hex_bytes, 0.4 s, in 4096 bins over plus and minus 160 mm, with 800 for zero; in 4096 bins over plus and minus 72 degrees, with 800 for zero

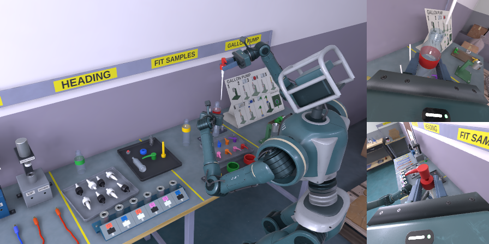R 197 589 1511, -91 35 -23, -25 -1 97, 30. L 178 846 1499, 35 24 90, 93 0 -36, 40. Base. Camera 1052, 0 51 86, 100 0 0

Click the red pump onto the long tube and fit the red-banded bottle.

75E79A941804811806FEF7F8801802800800800B84800800800
